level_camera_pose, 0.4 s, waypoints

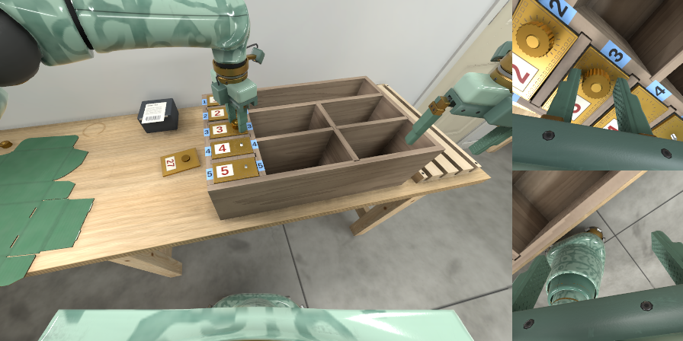R 373 262 255, -1 100 0, 98 1 -21, 110. L -49 315 378, 0 100 1, 61 0 -79, 37. Base. Head 0 54. Camera 499, 0 81 58, 100 0 0
R593566314499600500598501479110 L488579345500600501561500421037 B500500500 E500500

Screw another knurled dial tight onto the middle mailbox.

L488579345500600501600500495037
